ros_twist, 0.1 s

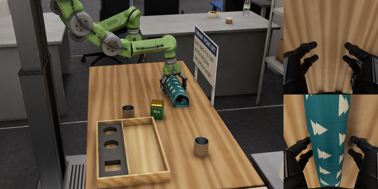R 585 -52 34, 14 1 -99, -99 -5 -14, 91, tips 18 -53 146, 18 54 146, -18 53 147, -18 -53 146. L 393 176 126, 0 0 -100, 100 0 0, 63, tips 18 39 147, 18 -40 147, -18 -40 147, -18 40 147. Base. Camera 269 -1614 806, 8 89 -45, 99 -10 -2

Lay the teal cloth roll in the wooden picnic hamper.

right_twist: {linear: {x: 0.015, y: 0.005, z: -0.015}, angular: {x: 0.00, y: 0.01, z: -0.17}}
right_gripper: {position: 0.084}
right_thumb: {thumb_x: 0.000, thumb_y: 0.052, thumb_z: 0.000}
right_index: {index_x: 0.000, index_y: -0.064, index_z: -0.004}
right_middle: {middle_x: 0.000, middle_y: -0.046, middle_z: 0.000}
right_ring: {ring_x: 0.000, ring_y: 0.064, ring_z: 0.000}
left_twist: {linear: {x: 0.000, y: 0.000, z: 0.000}, angular: {x: 0.00, y: 0.00, z: 0.00}}
left_gripper: {position: 0.063}
left_thumb: {thumb_x: 0.000, thumb_y: 0.000, thumb_z: 0.000}
left_index: {index_x: 0.000, index_y: 0.000, index_z: 0.000}
left_middle: {middle_x: 0.000, middle_y: 0.000, middle_z: 0.000}
left_ring: {ring_x: 0.000, ring_y: 0.000, ring_z: 0.000}
cmd_vel: {linear: {x: 0.000, y: 0.000}, angular: {z: 0.00}}
